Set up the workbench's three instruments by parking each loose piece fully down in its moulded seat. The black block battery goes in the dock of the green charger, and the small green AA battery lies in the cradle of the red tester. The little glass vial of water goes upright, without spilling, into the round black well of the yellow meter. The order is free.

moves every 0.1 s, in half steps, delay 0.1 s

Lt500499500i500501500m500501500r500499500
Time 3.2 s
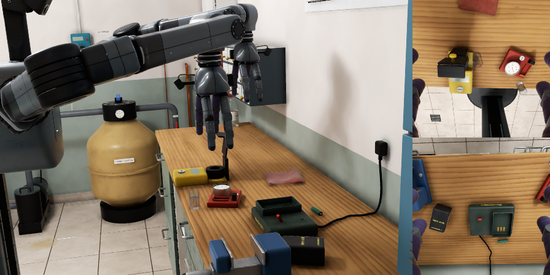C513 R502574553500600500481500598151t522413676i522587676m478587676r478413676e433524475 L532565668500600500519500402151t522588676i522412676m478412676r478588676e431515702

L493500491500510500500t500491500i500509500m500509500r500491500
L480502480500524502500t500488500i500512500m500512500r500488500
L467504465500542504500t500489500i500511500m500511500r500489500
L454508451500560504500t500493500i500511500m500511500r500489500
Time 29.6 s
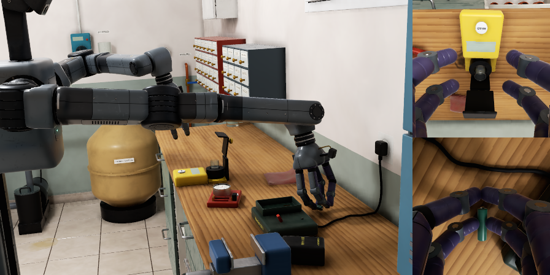C513 R579637587522596480429501429000t522492675i522508676m478514676r478488676e469556559 L472597678522597504485500599059t522539676i522461676m478461676r478540676e374537745

R488462503500514500500
R475460508500526500500
R460462516500540502500
R448468521500552502500
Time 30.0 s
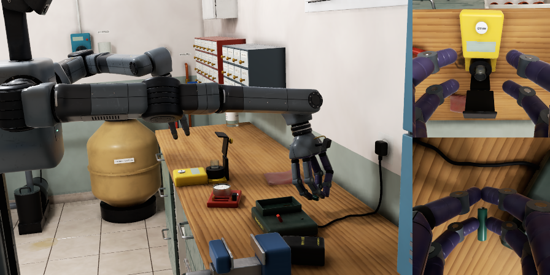C513 R576628589519595477420502440000t522492675i522508676m478514676r478488676e470550555 L472597678522597504485500599059t522539676i522461676m478461676r478540676e374537745

R441478524500558502500 L500500500
R440482520500560502500
R438486522500560502500
R438490522500560502500
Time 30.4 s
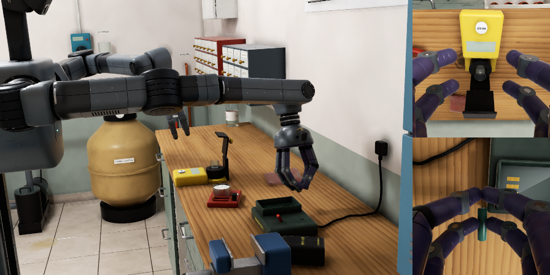C513 R563623594507596471402502480000t522492675i522508676m478514676r478488676e470545555 L472597678522597504485500599059t522539676i522461676m478461676r478540676e374537745

R435492524500558502500e500484500
R437494524500558502500
R437496524502560502500
R436498522502560502500
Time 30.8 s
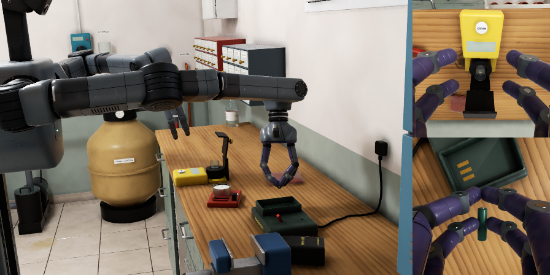C513 R548622599494596471403502524000t522492675i522508676m478514676r478488676e470541553 L472597678522597504485500599059t522539676i522461676m478461676r478540676e374537745

R438498520500560502500
R438500522502558502500
R436502522502558502500
R436504522502560504500
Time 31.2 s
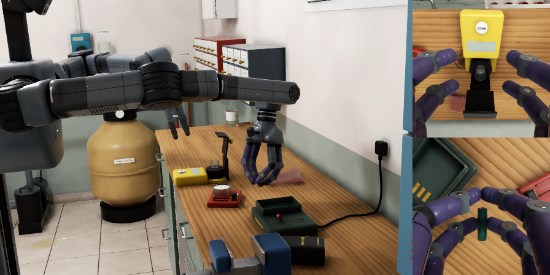C513 R534622604483596477423501564000t522492675i522508676m478514676r478488676e471540547 L472597678522597504485500599059t522539676i522461676m478461676r478540676e374537745

R436506522502560504500
R438508522502560502500
R438508522502558502500
R438510520502558502500
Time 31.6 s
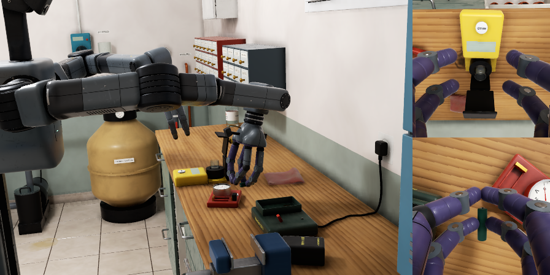C513 R522623608475596486454501589000t522492675i522508676m478514676r478488676e471540538 L472597678522597504485500599059t522539676i522461676m478461676r478540676e374538745

R440514518502556502500
R444514519502552502500
R454516516502544502500
R465516513502536502500
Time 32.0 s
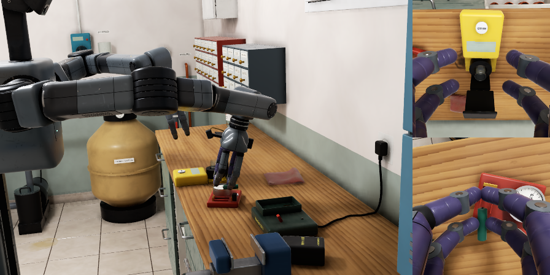C513 R507626614471596499499500600000t522492675i522508676m478514676r478488676e469541528 L472597678522597504485500599059t522539676i522461676m478461676r478540676e374538745

R475514508500526500500
R483510504500518500500
R492506503
hold
